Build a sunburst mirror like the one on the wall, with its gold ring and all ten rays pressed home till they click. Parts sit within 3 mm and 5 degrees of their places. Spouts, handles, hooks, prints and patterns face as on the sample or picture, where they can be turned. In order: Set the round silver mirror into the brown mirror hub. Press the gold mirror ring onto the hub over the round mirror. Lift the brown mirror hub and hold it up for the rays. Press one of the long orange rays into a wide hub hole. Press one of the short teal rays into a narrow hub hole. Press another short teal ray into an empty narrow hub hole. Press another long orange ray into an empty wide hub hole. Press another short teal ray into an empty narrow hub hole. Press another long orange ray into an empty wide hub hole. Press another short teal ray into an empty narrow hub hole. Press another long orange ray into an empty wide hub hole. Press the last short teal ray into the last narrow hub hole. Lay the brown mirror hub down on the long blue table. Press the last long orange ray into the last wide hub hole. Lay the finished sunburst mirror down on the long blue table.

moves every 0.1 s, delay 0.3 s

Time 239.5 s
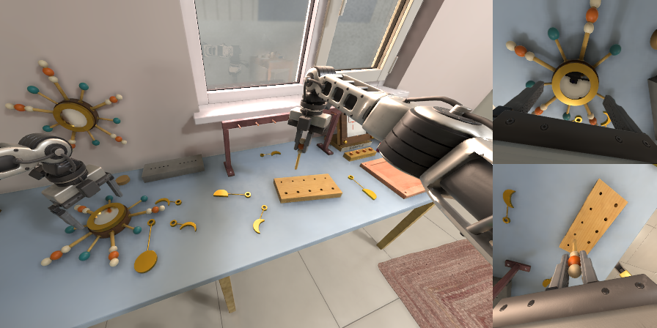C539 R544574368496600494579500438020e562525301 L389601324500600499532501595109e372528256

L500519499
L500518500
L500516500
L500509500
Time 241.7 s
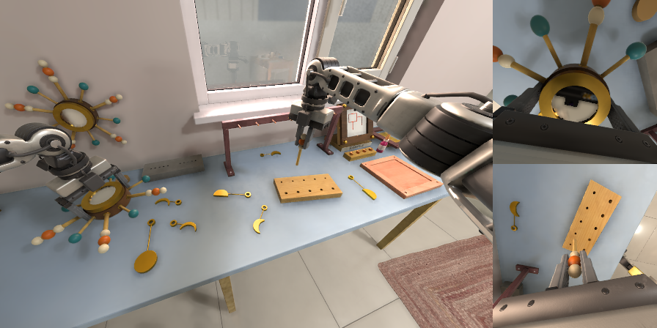C539 R543569367497600499570501429020e569524300 L401591326507599508544490589105e371528255

L546490505509514492500
L546490505510514493500
L546491504510514493500
L546490504509515493500
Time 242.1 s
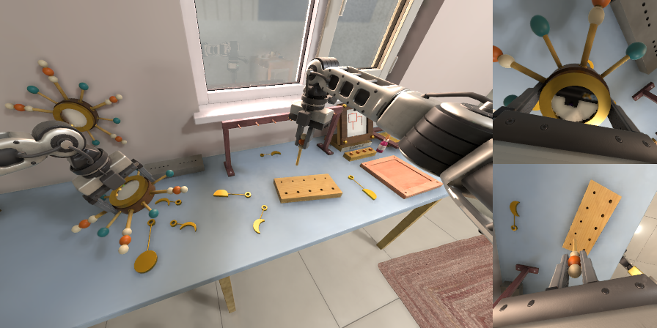C539 R543569367497600499570501429020e568524300 L421588328520596518560473575105e372528257

L546489504509515493500
Re500500499 L546489504509514492500e508497518
L546490503509514492500
L545489503509514493500
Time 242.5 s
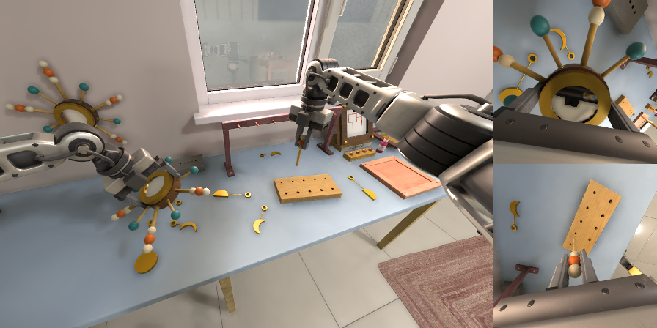C539 R543570367497600499570501429020e568524300 L441584330534590526571457556105e374528263

L545489503509514493500
L545490503509514493500
L545490503510514493500
L545489503510514493500e517500524
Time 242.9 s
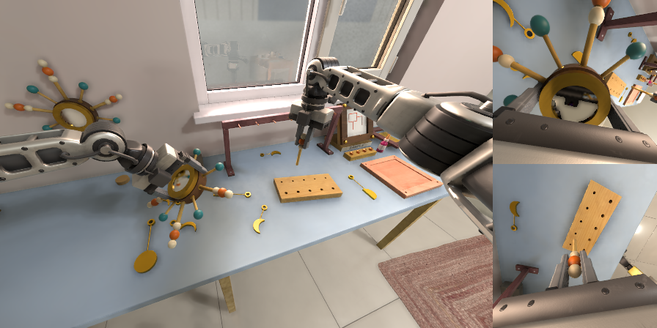C539 R543569367497600499570501429020e568524300 L461579332550582528575443533105e378527272

L545489503509514492500
L541490502508513493500
L532492502507510495500
L520494501505506496500
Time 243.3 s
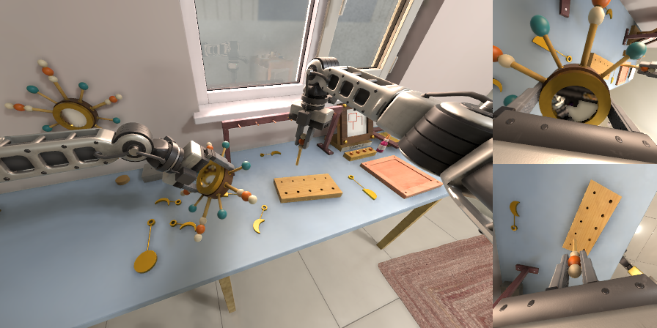C539 R543569367497600499570501429020e568524300 L481576333563572527573433509105e384528282

L508497500502503498500
hold
hold
hold
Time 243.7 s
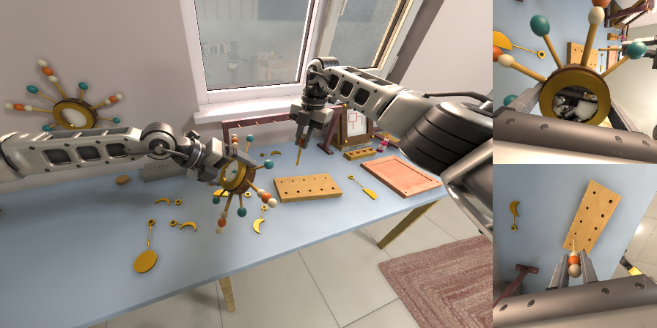C539 R543569367497600499570501429020e568524300 L495573334573564524568427491105e391530289

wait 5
R500498500
R500487500
R499474499
R496462496499500503500
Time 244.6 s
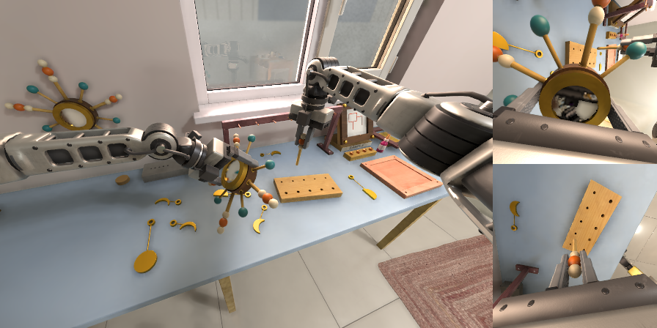C539 R543569367497600499570501429020e568524300 L495572334573564523567427490105e391530289

R493459491497500507500
R488467485495500513500
R485479481494500516500
R484486479494500518500
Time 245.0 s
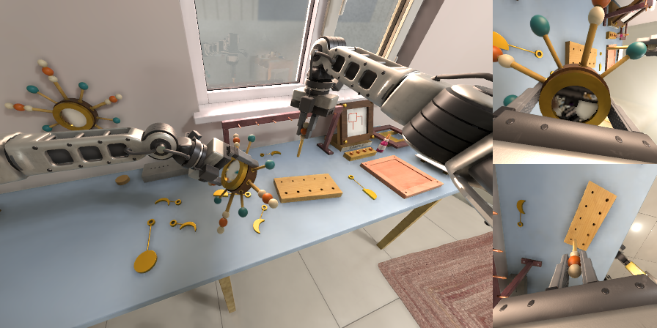C539 R542557366494600498570503429020e567519300 L495572334573564523567427490105e391530289

R483488478494500518500
R482489477494500518500
R482489478494500518500
R482490478493500519500
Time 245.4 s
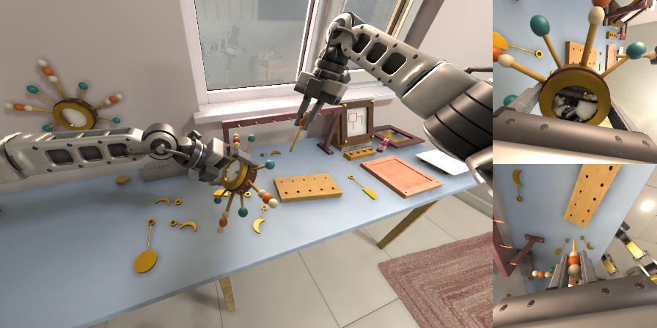C539 R536548358471595490569513428020e572517298 L495572334573564523567427490105e391530289

R481491479493500518500
R479492482495500513500
R479492486497500508500
R486495491499500504500
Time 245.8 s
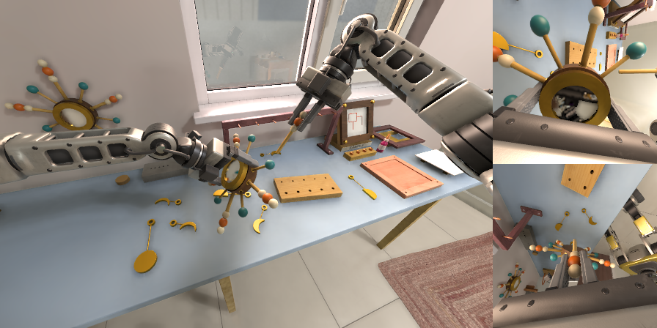C539 R528543348447583482563524427020e581523296 L495572334573564523567427490105e391530289

hold
hold
hold
R493498498499499501500
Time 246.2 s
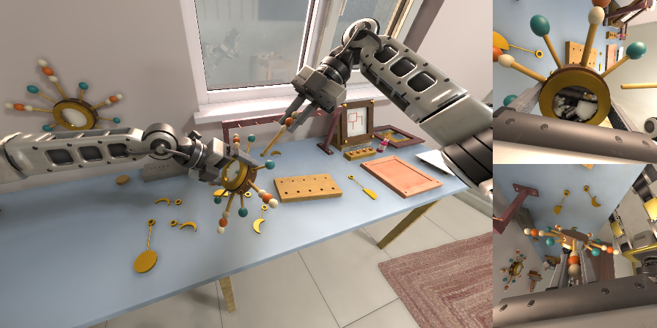C539 R521541343438576479560528425020e584528295 L495572334573564523567427490105e391530289

R486497496498499502500
R486499495
R490504496500500501500
R493507497
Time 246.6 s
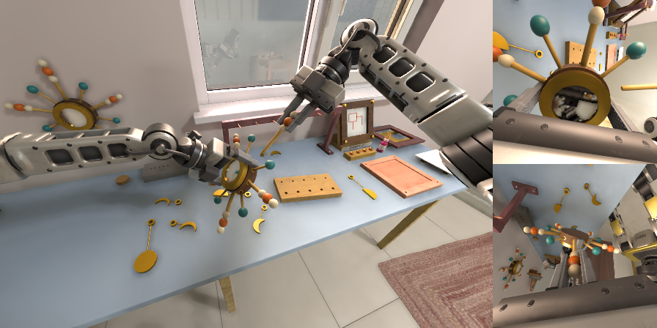C539 R519540343438575478561528426020e583528295 L495572334573564523567427490105e391530289

R494508498
hold
hold
hold
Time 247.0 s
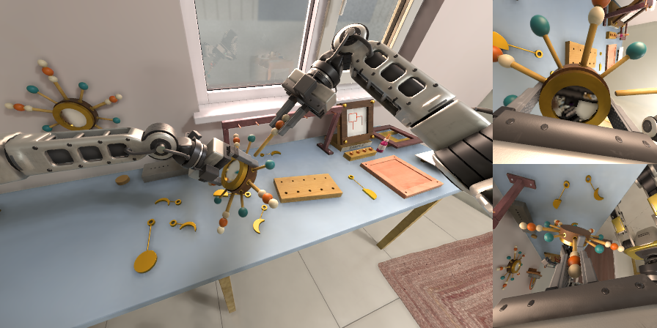C539 R515542341437574477560529426020e582530296 L495572334573564523567427490105e391530289

R499502499
R497504498
R495507498
R495508498
R496505498
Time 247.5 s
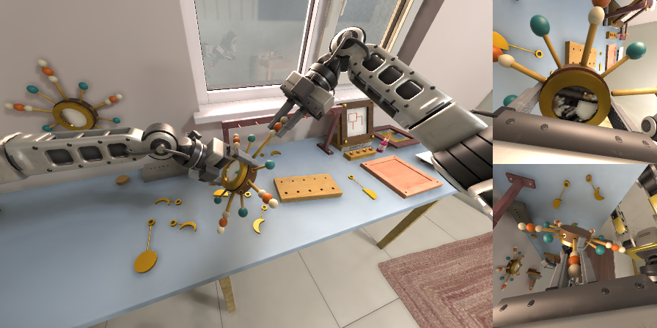C539 R514543341437574477560529426020e582531296 L495572334573564523567427490105e391530289

hold
hold
hold
R497504499
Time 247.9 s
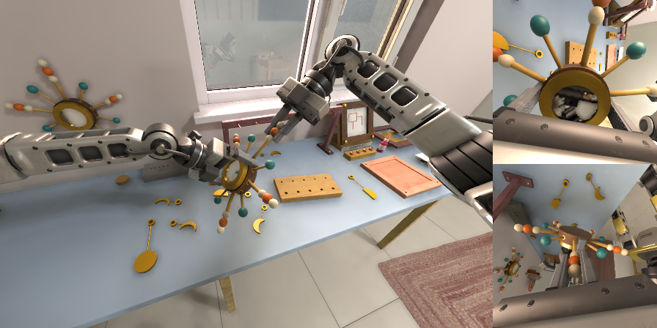C539 R512546340437574477560529426020e582532296 L495572334573564523567427490105e391530289

R494508498 L500498500
R492510497 L502495501
R492510497 L505492502500500499500
R492510497 L508488502501500498500
R490512496 L510484503502500497500
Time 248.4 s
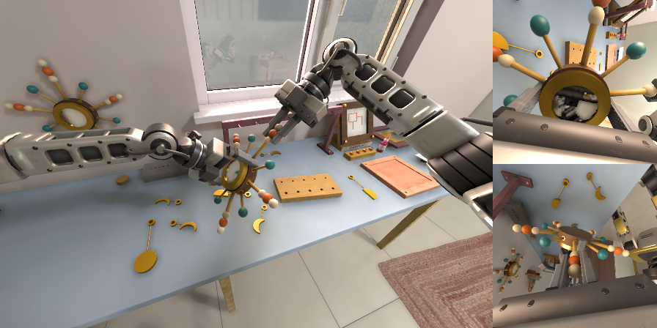C539 R511548340437574477560529426020e582533296 L495572334573564523567427490105e391530289

R490512496 L510484503
hold
hold
R496503497 L505491501502500497500
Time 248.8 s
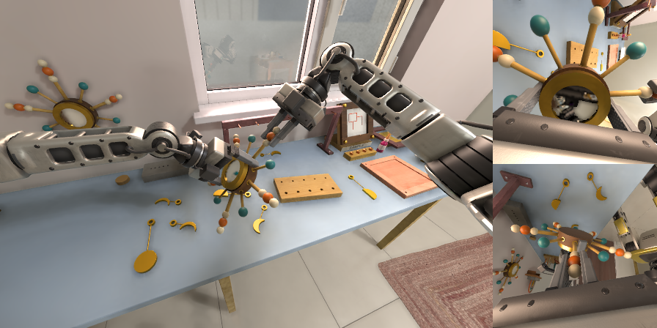C539 R510549340437574478560529425020e582534295 L495573335572565523568428491105e392530290

R501496499 L500496499502500498500
R502496500 L498499499501500499500
hold
hold
hold
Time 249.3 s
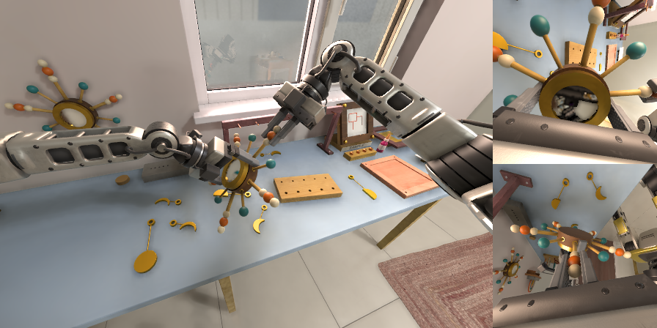C539 R511548340437574477561529426020e582534296 L496572334573564523567427490105e391530289

R502498501500500500540
R502498501500500500540
R502498500500500500540
R501499499500500500540
R501500500500500500540
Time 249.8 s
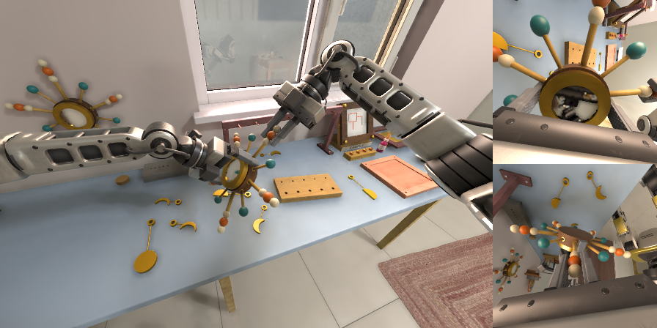C539 R511548340437574477561529426038e582534296 L495572334573564523567427490105e391530289

R500500500500500500540
R500500500500500500540
R500500500500500500520
R500500500
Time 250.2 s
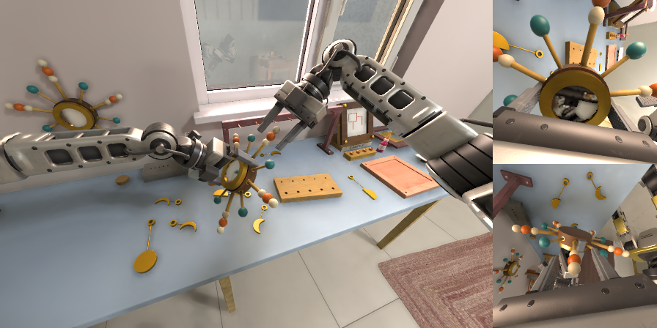C539 R511547340437574477560529426075e582533296 L495572334573564523567427490105e391530289

hold
R501498500
R507491502
R515482504 L497500499
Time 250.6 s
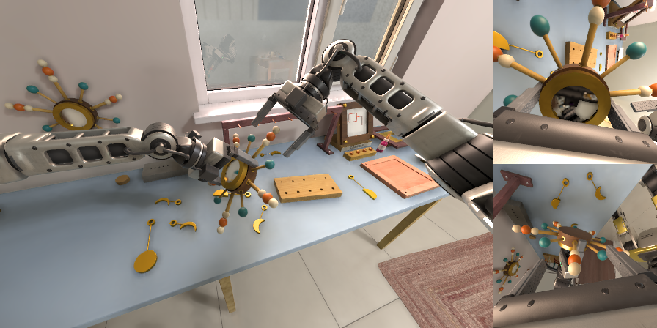C539 R511547340437574477560529426110e582533296 L495572334573564523567427490105e391530289

R524478508 L484503498499500503500
R531479510 L468507497498500507500
R536486511 L456510496497501510500e483494481
R538495512 L449512495496501512500e481492478
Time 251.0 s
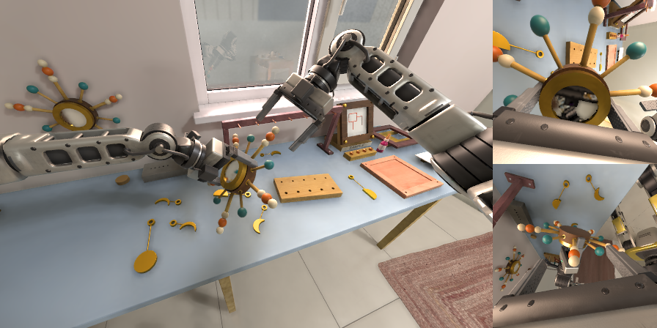C539 R515542341437574477561529426110e582531296 L494573334573565523568427490105e391530289

R532500510 L446513495495500513500
R523500507 L445514494496500513500
R512500503 L444513494496500512500
L444513495496500512500
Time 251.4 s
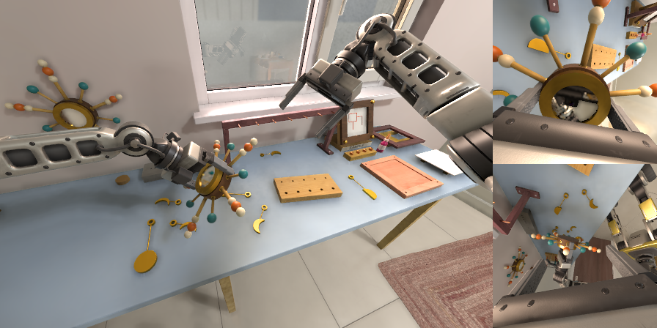C539 R531538347436574477560529426110e584525295 L475578332562576519578438493105e384528281

L444513495496500513500
L444513494495500513500
L444513494495500513500
L444513495496500513500
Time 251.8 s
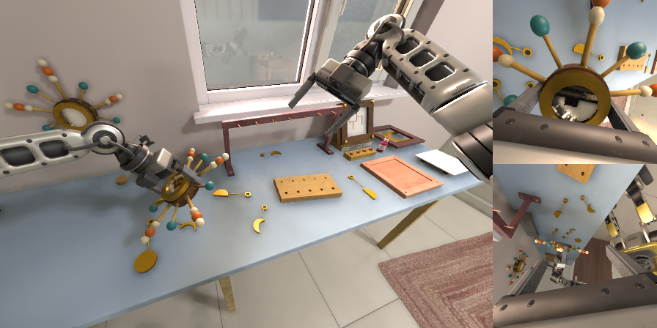C539 R535538348437574477561529426110e584524295 L451584330547587515588453496105e377528270

L444512495496500513500
L444512495496500513500
L444512494496500513500
L444512494496500513500
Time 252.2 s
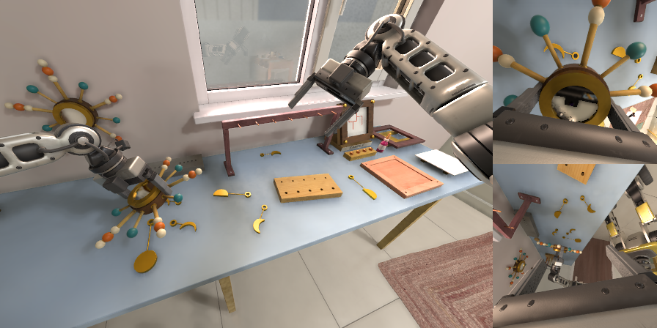C539 R535538348437574477561529426110e584524295 L427589328530595509595470498105e374528263

L444513494496500513500
L448515495496500513500
L461527496497500510500e500501502
L477538498498500506500e502502508
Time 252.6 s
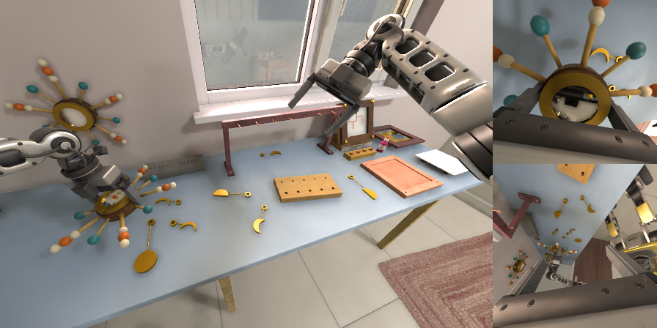C539 R535538348437574477561529426110e584524295 L403595325512599503599488499105e372529257

L490536499e502502509
L498526499e503504507
R500499500 L501516500
L500511499
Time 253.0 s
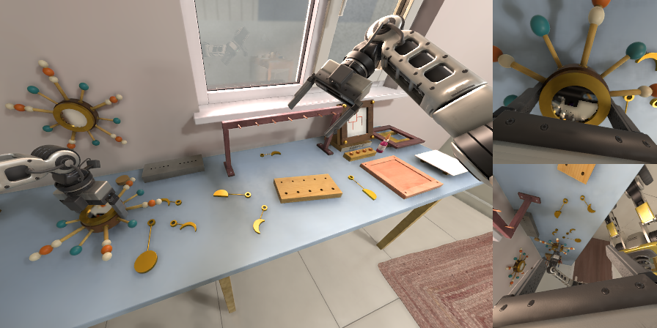C539 R535538348437574477561529426110e584524295 L389609324500600498600500500105e372530258

L500504500
hold
hold
L501503499499500500510
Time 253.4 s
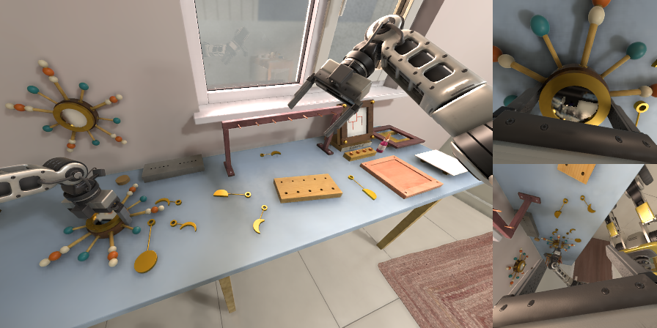C539 R535538348437574477560529426110e584524295 L389615324500600500600500500105e373531260

hold
hold
hold
L500491501
L500476501
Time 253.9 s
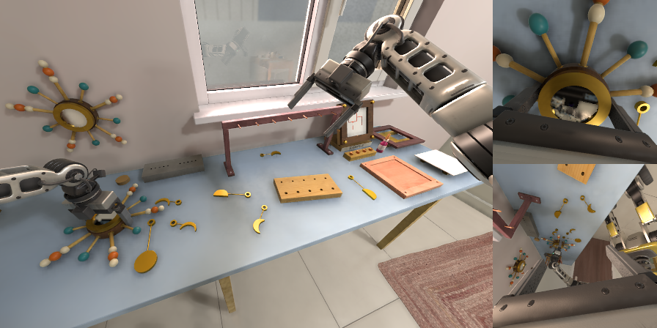C539 R535538348437574477561529426110e584524295 L389616324499600500600501500110e373531260

L501461499
L502452495
L507451488
L514456477
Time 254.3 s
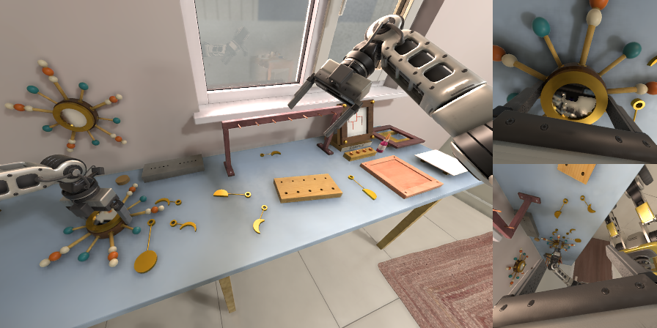C539 R535538348437574477561529426110e584524295 L389611324500600499600500500110e372530259

L517465473
L514473476
L510483484
L505493493
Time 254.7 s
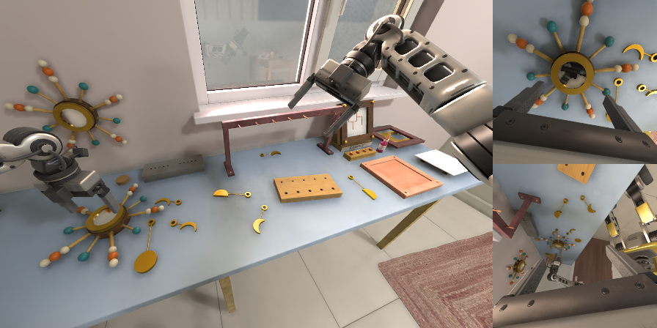C539 R535538348437574477561529426110e584524295 L392591318499600500600501500110e370528250

hold
hold
hold
hold
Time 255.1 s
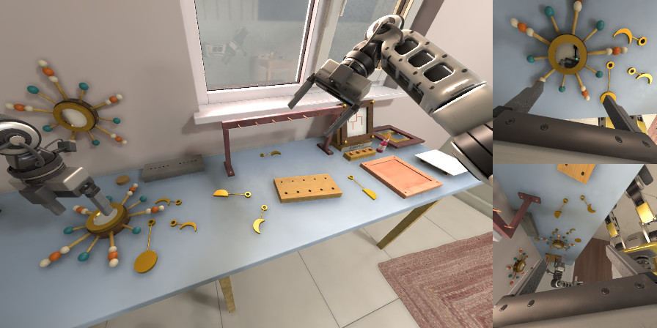C539 R535538348437574477561529426110e584524295 L397583311499600500600501500110e369528245

hold
hold
hold
hold
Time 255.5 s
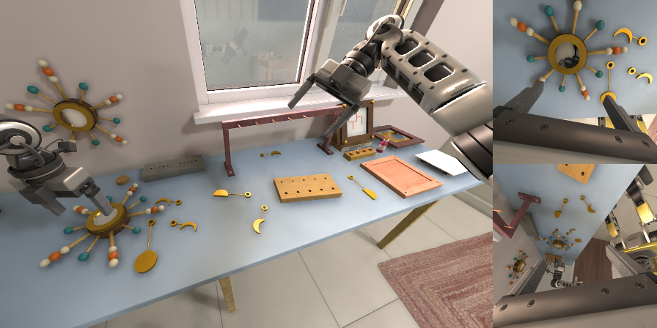C539 R535538348437574477561529426110e584524295 L397583311499600499600501500110e369528245

hold
hold
hold
hold
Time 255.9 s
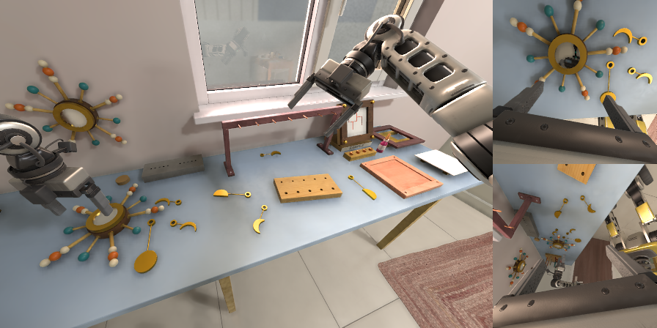C539 R535538348437574477561529426110e584524295 L397583311500600499600500500110e369528245

done
